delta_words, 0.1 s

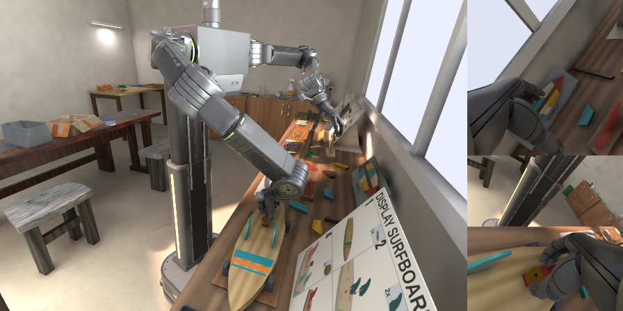R 110 435 572, 0 100 -1, -25 1 97, 34, tips 13 16 104, 20 62 105, 6 63 106, -8 33 56, -18 33 50. L 369 256 872, -1 100 0, -76 -1 65, 81, tips 13 10 103, 18 -89 104, 3 -90 105, -11 -90 102, -24 -88 86. Base. Camera 517, 1 39 92, 100 -2 0

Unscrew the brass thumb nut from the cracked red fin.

R left 1 near 1 cw 37 close 1t500499500i500501500m500500500r500500500l500500500 L right 0 B500500500
